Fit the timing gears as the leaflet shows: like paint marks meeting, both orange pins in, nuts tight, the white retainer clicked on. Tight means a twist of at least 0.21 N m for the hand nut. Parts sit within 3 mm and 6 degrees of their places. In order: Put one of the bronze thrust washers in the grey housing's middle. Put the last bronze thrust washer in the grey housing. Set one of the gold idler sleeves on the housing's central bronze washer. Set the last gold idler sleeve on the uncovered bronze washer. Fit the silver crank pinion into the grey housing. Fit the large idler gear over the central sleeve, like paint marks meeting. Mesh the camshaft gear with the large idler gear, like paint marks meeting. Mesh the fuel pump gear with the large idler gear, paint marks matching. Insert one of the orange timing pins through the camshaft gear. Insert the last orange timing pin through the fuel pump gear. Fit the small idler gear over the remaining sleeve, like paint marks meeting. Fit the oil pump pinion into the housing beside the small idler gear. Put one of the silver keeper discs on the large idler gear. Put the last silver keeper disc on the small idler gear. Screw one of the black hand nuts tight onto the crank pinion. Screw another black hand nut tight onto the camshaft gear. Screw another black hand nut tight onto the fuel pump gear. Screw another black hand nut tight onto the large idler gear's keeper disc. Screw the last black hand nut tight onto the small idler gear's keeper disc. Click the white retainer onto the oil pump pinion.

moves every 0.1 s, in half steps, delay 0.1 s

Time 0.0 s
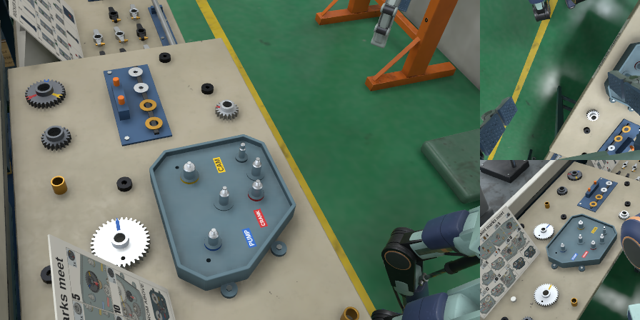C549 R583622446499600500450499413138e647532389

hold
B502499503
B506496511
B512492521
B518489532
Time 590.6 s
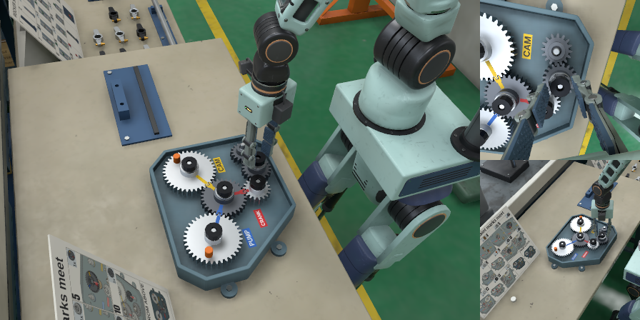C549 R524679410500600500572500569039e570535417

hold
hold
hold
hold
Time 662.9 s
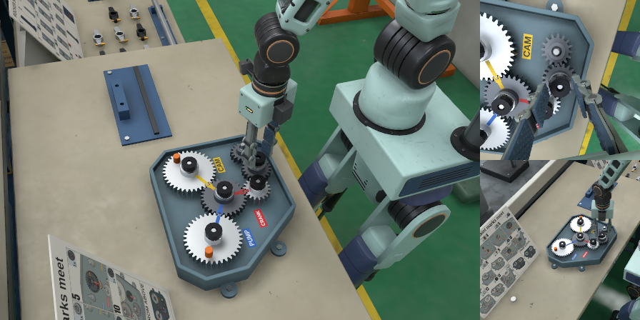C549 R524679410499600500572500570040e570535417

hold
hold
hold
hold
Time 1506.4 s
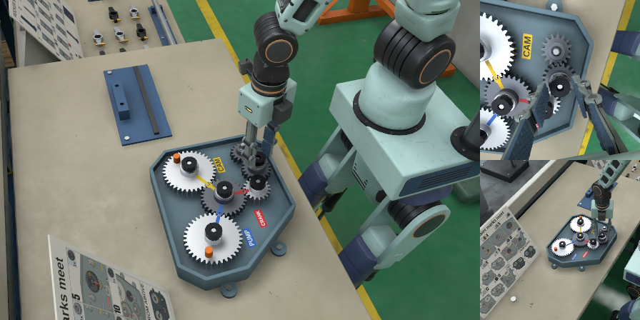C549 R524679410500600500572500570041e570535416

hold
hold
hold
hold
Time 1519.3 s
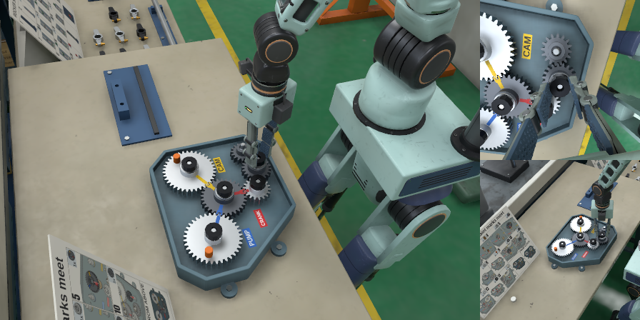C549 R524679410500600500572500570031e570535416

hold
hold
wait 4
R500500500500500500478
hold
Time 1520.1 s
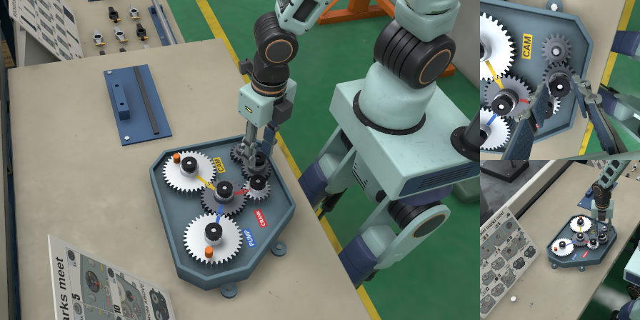C549 R524679410500600500572500570041e570535416

hold
hold
hold
hold
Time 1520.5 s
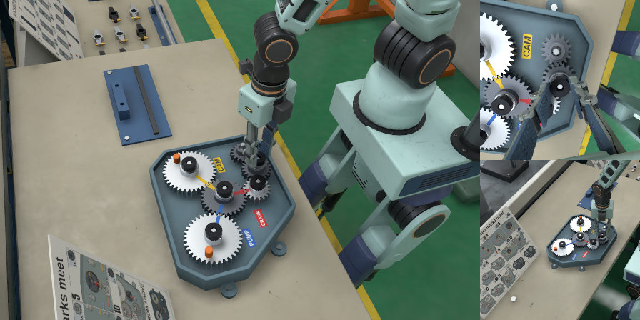C549 R524679410500600500572500570032e570535416

hold
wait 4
R500500500500500500514
R500500500500500500509
hold
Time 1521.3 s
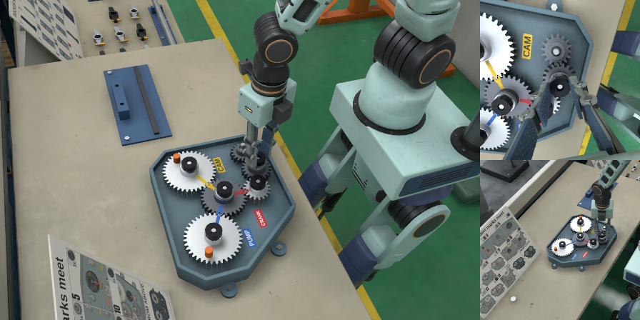C549 R524679410500600500572500570033e570535416

hold
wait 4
R500500500500500500478
hold
hold
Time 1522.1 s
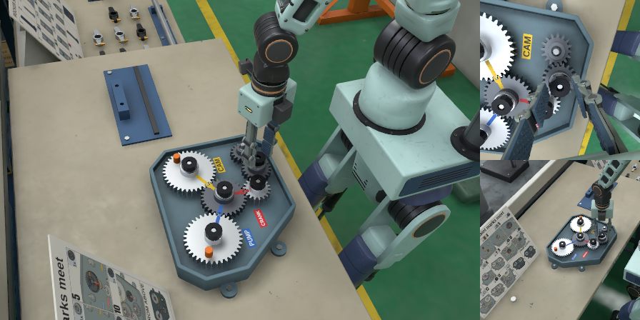C549 R524679410500600500572500570039e570535416

hold
hold
hold
hold
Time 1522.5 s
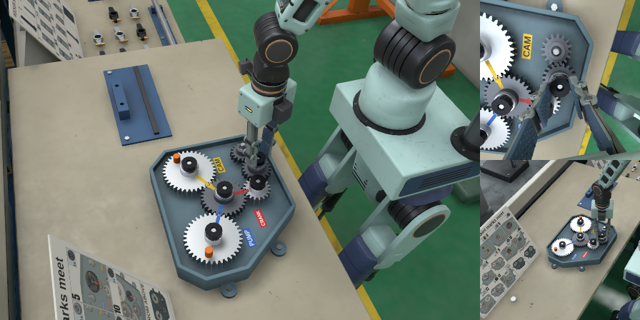C549 R524679410500600500572500570031e570535416

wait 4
R500500500500500500514
R500500500500500500509
hold
hold
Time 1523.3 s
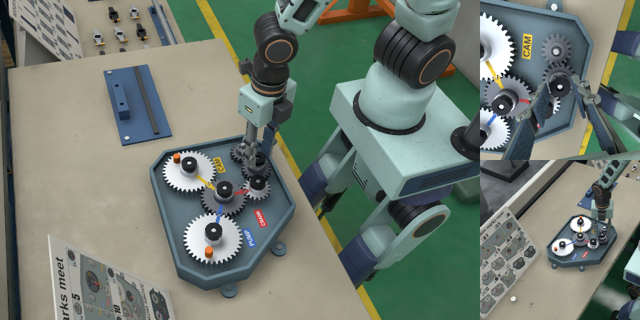C549 R524679410500600500572500570041e570535416

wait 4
R500500500500500500478
hold
hold
hold
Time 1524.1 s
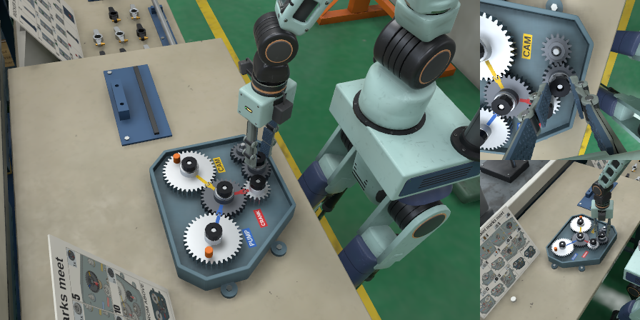C549 R524679410500600500572500570032e570535416

hold
hold
hold
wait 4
R500500500500500500514
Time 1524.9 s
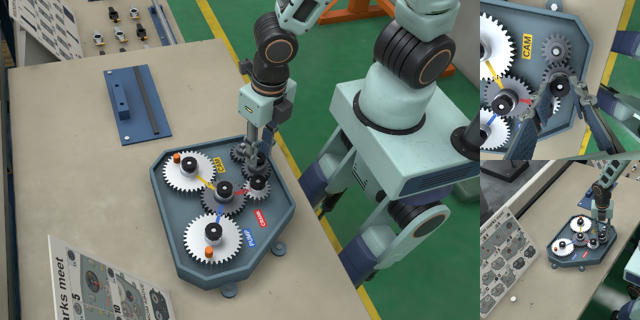C549 R524679410500600500572500570031e570535416

R500500500500500500509
hold
hold
hold
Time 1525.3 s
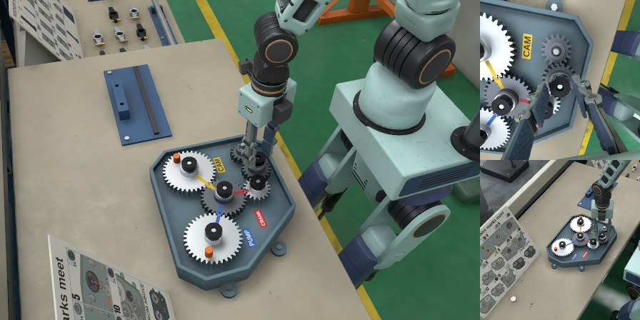C549 R524679410500600500572500570041e570535416

hold
hold
hold
R500500500500500500478
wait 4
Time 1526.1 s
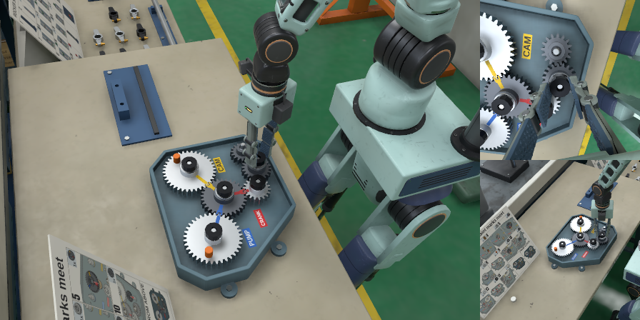C549 R524679410500600500572500570032e570535417

hold
hold
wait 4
R500500500500500500514
R500500500500500500509
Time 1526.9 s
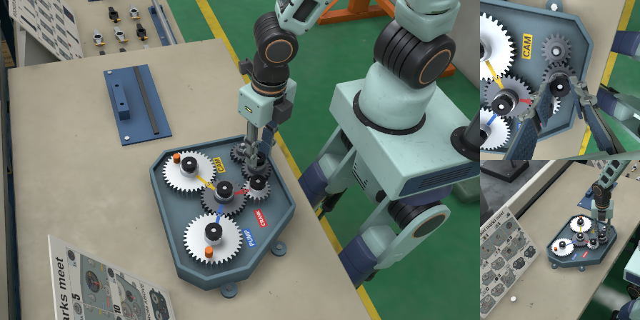C549 R524679410500600500572500570031e570535416

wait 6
R500500500500500500478
hold
hold
hold
hold
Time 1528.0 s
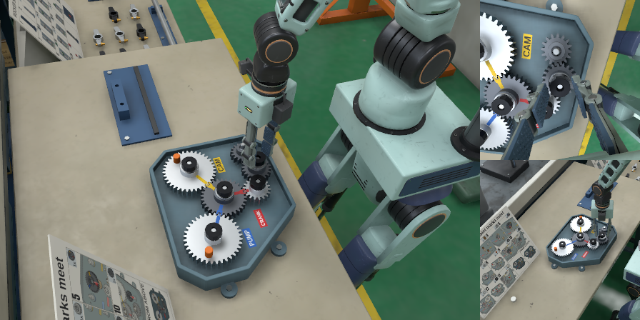C549 R524679410500600500572500570041e570535416

hold
hold
hold
hold
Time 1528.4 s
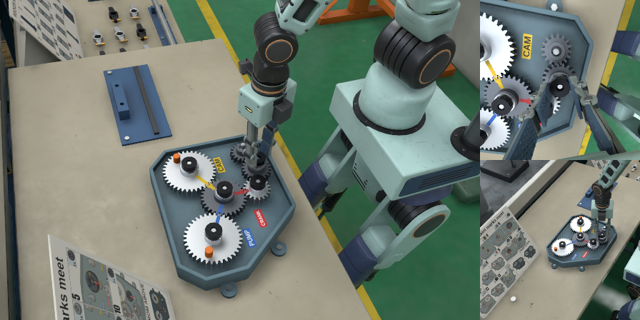C549 R524679410500600500572500570032e570535416

hold
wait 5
R500500500500500500515
R500500500500500500509
hold
